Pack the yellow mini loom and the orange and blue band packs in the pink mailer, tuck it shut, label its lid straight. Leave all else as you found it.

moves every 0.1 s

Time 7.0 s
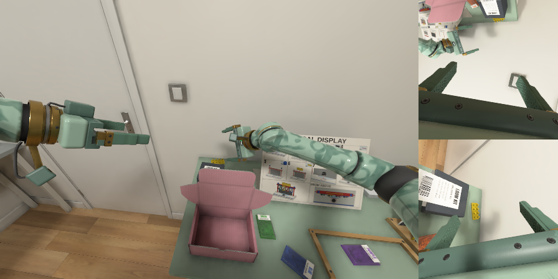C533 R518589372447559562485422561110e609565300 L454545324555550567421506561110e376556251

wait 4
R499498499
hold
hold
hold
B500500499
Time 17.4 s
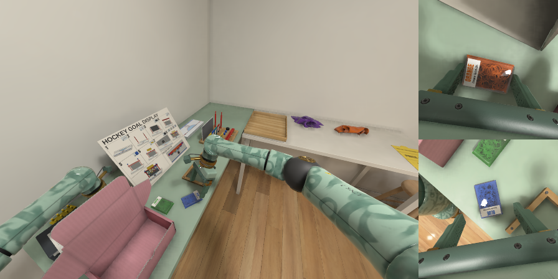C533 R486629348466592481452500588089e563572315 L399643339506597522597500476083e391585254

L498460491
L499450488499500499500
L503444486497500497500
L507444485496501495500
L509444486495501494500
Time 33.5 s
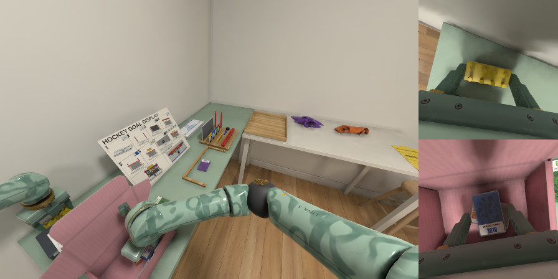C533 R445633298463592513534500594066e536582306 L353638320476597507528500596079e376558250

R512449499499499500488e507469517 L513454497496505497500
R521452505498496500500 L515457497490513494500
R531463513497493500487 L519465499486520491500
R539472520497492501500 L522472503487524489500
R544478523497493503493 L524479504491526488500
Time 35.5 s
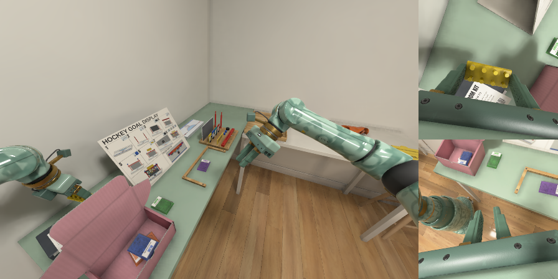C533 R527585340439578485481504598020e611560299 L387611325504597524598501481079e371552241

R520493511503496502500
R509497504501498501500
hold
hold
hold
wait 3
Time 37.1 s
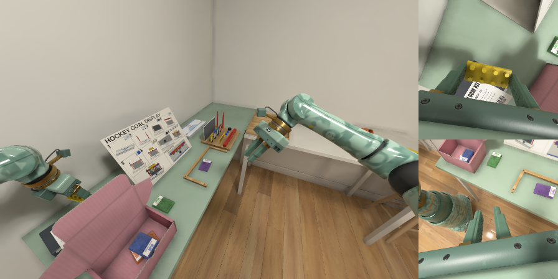C533 R534582344438577484476500597020e613559298 L387611325505597524598500481079e371552241

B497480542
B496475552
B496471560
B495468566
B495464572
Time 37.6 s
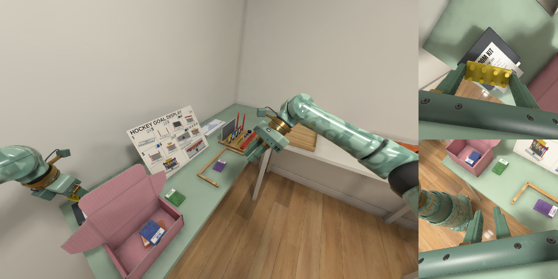C533 R534582344437576484476500597020e613559298 L386611325505597524598500481079e371552241

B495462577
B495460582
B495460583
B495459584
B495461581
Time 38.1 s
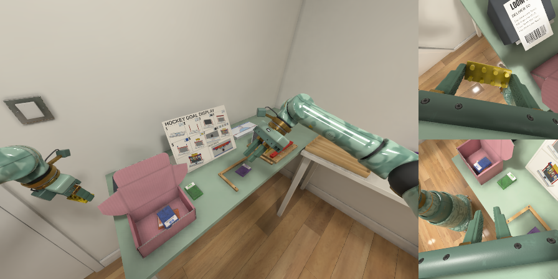C533 R534582344437576484476500597020e612559298 L386611325505597524598500481079e371552241

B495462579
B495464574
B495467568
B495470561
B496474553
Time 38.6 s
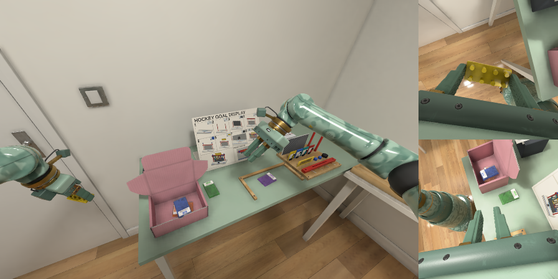C533 R534582344437576484476500597020e612559298 L386611325505597524598500481079e371552241

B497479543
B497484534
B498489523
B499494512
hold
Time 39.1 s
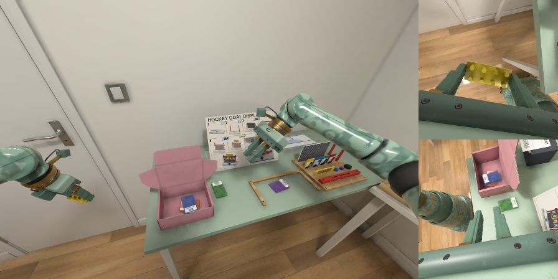C533 R534582344437576484476500597020e612559298 L386611325505597524598500481079e371552241

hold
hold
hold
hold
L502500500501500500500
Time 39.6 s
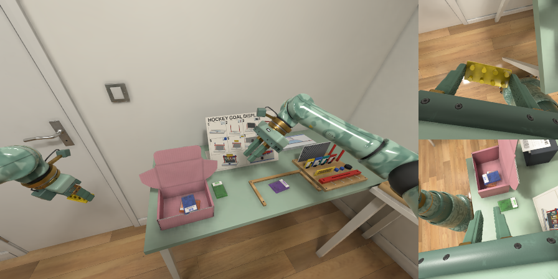C533 R534582344437576484476500597020e612559298 L387611325505597524598500481079e371552241

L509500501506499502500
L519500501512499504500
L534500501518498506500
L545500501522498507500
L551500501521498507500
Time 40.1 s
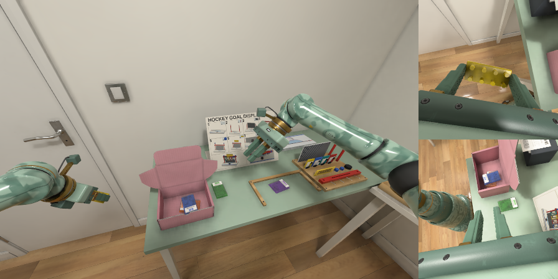C533 R534582344437576484476500597020e612559298 L402612326494587549598514486079e369555237

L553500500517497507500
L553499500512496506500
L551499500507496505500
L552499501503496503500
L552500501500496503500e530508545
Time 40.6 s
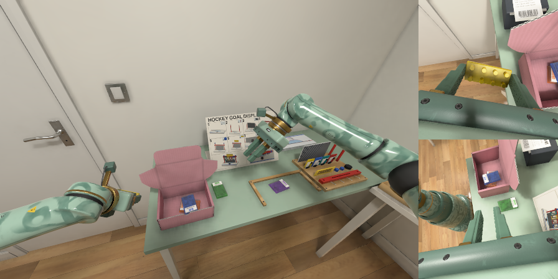C533 R534582344438577484476500597020e613559298 L429612327483577561597524496079e377563250

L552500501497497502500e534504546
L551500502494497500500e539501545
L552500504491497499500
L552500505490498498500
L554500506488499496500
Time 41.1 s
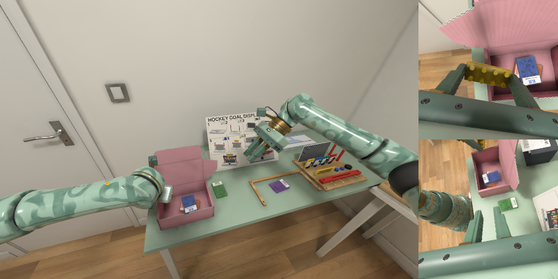C533 R534582344438577484476500597020e612559298 L456612329481585550597524497079e397563273

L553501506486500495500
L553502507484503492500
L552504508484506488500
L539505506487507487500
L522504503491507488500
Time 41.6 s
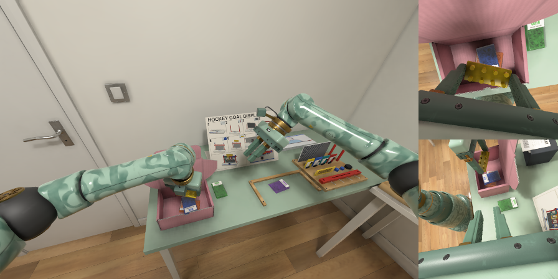C533 R534582344437576484476500597020e612559298 L480614333499596526599505486079e417563283

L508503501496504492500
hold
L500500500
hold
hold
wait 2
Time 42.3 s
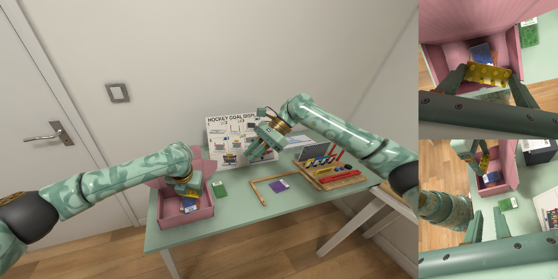C533 R534582344437576484476500597020e612559298 L481615333504597524599500483079e417565283

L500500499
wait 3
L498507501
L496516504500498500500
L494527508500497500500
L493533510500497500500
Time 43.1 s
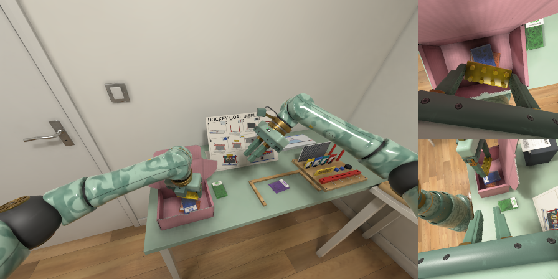C533 R534582344437576484476500597020e612559298 L480619334504597524599500485079e418569282

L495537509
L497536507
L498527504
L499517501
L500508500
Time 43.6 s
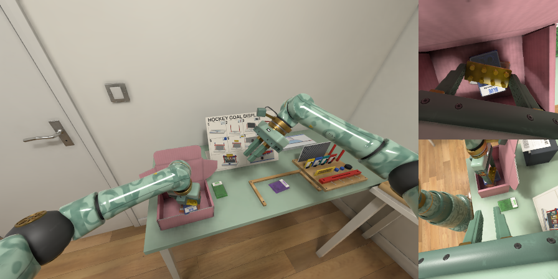C533 R534582344437576484476500597020e612559298 L478637338503597524599500487079e421577279

L501503499500500500513
hold
L500500500
hold
hold
hold
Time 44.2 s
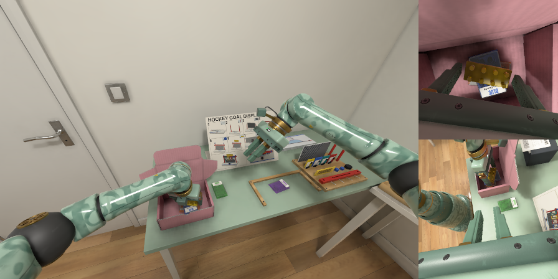C533 R534582344437576484476500597020e612559298 L478638338503597524599500487092e421578279

L500489498
L501477496
L502462494
L501453492500501499491
L497449489501506498500
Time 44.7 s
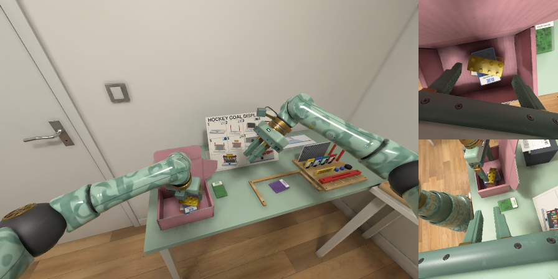C533 R534582344437576484476500597020e612559298 L479624336504597524599499486088e417571281

R498499500500500500497 L493451487502512496484
R490496503 L484453485503519494500
R479492507500500499496 L476458484504523493490
R466487512 L468463486505524493500
R456484516500501499497 L463467489506525493488
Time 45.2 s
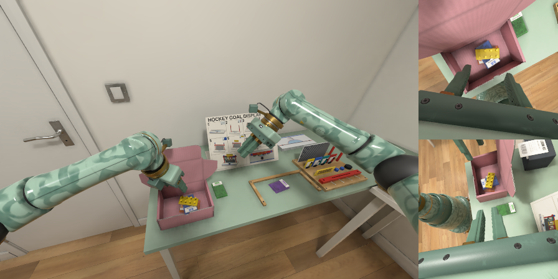C533 R526579347438577484475500597013e606559304 L470601329521594527589492455062e399564274

R451482518 L459471494507527493500
R450482517500502500500 L457474500508529494488e470506470
R450483517500502500500 L457480509509529494500
R450485518500502500497 L460486518510528493500
R450489518 L464493528511527492500
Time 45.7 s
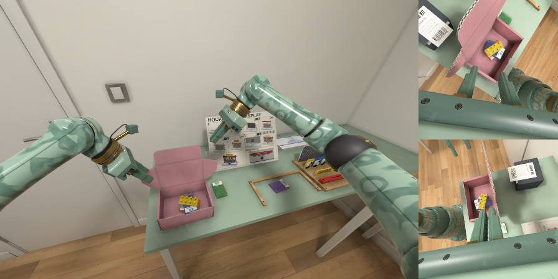C533 R501571356438577484477502597005e582554316 L449589331545586523555493417038e386566262

R451494517500500501500 L469498534511526492500
R461502513501499501500 L479501531509521492500
R475509508502498501500 L490503523506514493497
R489508503502498501500 L498502511504507496497
hold
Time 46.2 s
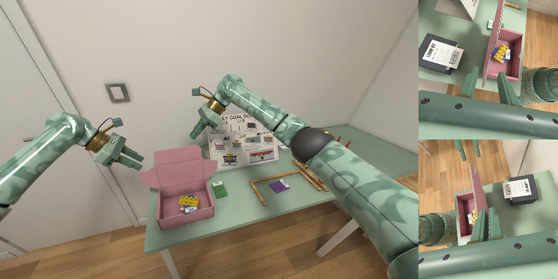C533 R484572362438577483475500597005e564552319 L439589343563576516525499403035e392568266

L500500500
L500500500500500501500
R500500500
hold
hold
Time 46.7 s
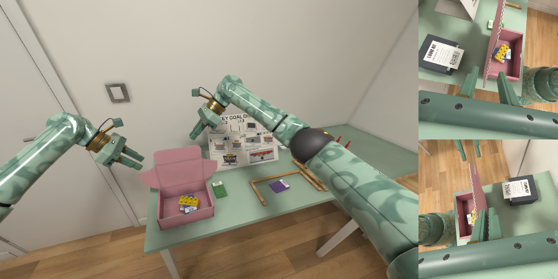C533 R484572362438577484475500597005e564552319 L439590344562577516525500403035e392569267

hold
hold
hold
L501499499
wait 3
L507508501499500500500
L515518503499499499495
L525530505498499499500
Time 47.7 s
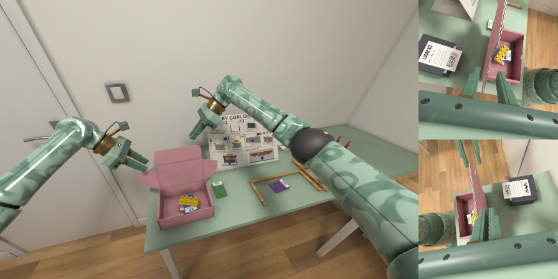C533 R484572362438577484475500597005e564552319 L443594345563576516526499403030e394570267

R499500499 L529535506498499500494
R492503497 L526531505
R485507495499500500495 L519522503
R478510493 L509511501
R475512492499500500500 L503504500500500499476
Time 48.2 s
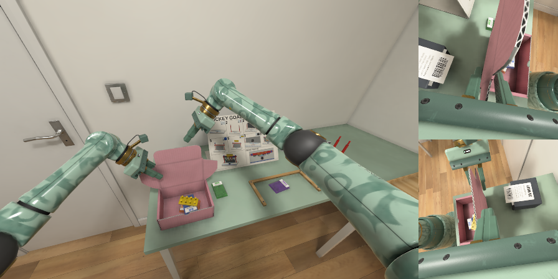C533 R477575360438577483475501597000e560553319 L453607347562577515526497404010e401577270

R475513491
R475513490499500500500 L500499499500500500500
R475513487
R479511483499500500500
R491507474
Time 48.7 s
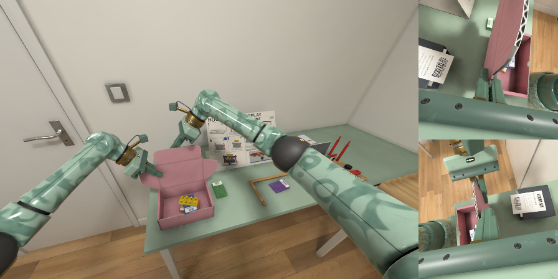C533 R465582353438576481474503597000e553557318 L453607347563577514526497403003e401577270

R503505466
R509511463e530512499 L501499500
R509520464e527517496
R507530472
R505535481
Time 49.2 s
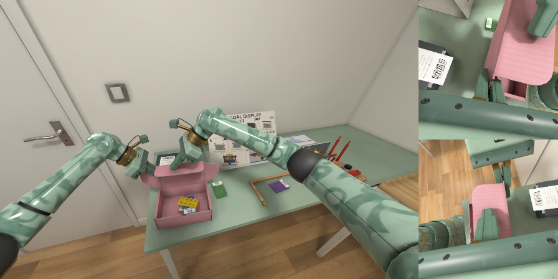C533 R468591338438576482475502597000e565566317 L453607346563577514524498403004e401578270

R503534491499498499500
R501529498
R500519501
R500506501
R501492500
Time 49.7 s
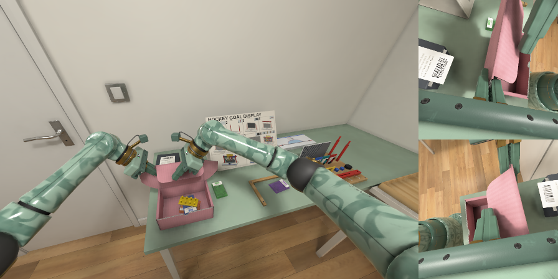C533 R468600337438576481474503596000e566572315 L453607347563577514526497403003e401577270

R502481501500500500510
R509471505500501500507
R519466510500501500509
R531472516
R539482520500499500516
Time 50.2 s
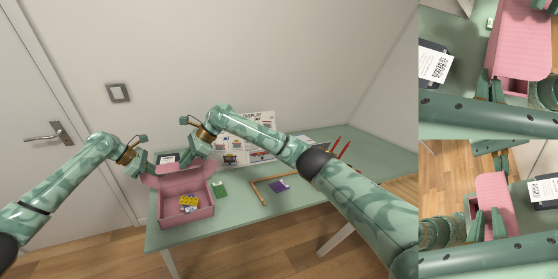C533 R478587341438576481474503597021e571565317 L453607347563577515526497404003e401577270

R542491522
R542498522500500500506
R541507523
R540513524500500499506
R539517524
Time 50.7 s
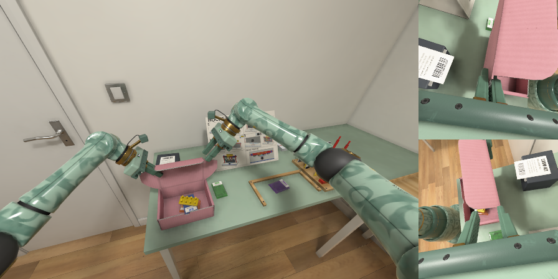C533 R499589354438576481474503597033e582564314 L453607347563577515526497404003e401577270

R537517523
R530514519
R521510513
R511505507
R504502502500500500503
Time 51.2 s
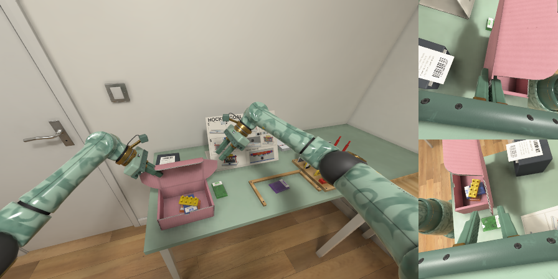C533 R510595362438576481474503596033e585565313 L453607347563577515526497404003e401577270

hold
hold
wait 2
R495505499500500500497 L500499499500500500519
R489512498500500500490 L498500499
R483520496 L489502497
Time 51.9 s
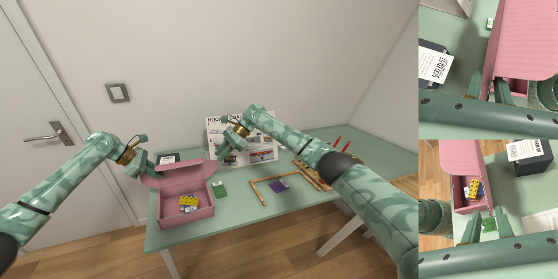C533 R508597361438576481474503596026e583566313 L453607347563577515526497404022e401577270

R480523495500499500496 L479504494500501500500
R482520495 L474505492
R487516495 L475505493499501500500
R494508497 L485503496
L495500498
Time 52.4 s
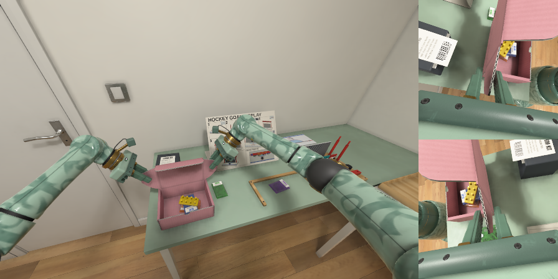C533 R501606359438576480473503596022e579571313 L442609344563577513525496403022e397578266

hold
hold
R500500499500500499478 L500500499500500500478
hold
R500499500500500500500
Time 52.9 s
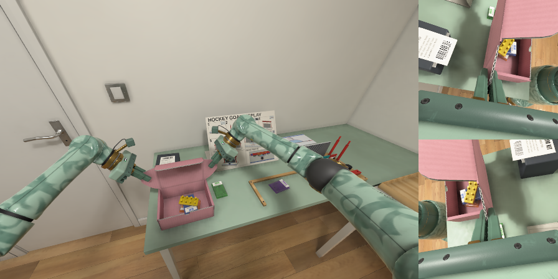C533 R501607359439577480473504596002e578571313 L442609344563577513525496403002e396578266

L500499500
R500499499500502500500 L500499499500499500500
R500499497500508500500 L501499497500493500500
R501499495501515500500 L502499495500485500500
R501499493501518500500 L503499493500481500500
